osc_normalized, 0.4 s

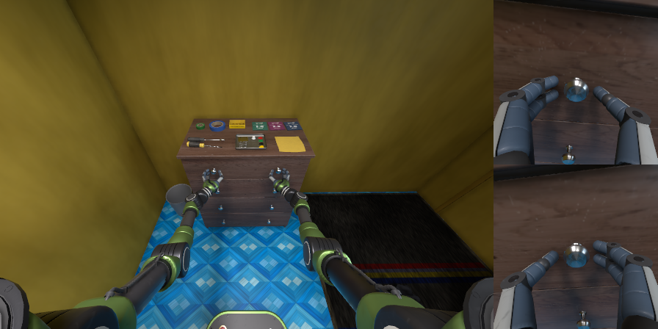R 836 -197 46, 100 1 -4, 1 -100 0, 52, tips 0 -35 145, 12 34 146, -12 34 147. L 829 204 46, 100 2 -4, 2 -100 0, 52, tips 0 35 146, 12 -34 147, -12 -34 147. Base. Head 0 43. Camera 118 0 779, 73 0 -68, 0 -100 0

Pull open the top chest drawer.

[0.000, 0.000, 0.000, 0.000, 0.000, 0.000, 0.43, 0.000, 0.041, 0.000, 0.000, -0.035, 0.000, 0.000, -0.045, 0.001, 0.000, 0.000, 0.000, 0.000, 0.000, 0.000, 0.42, 0.000, -0.041, 0.000, 0.000, 0.039, 0.001, 0.000, 0.039, 0.001, 0.000, 0.000, 0.000, 0.000, 0.000]
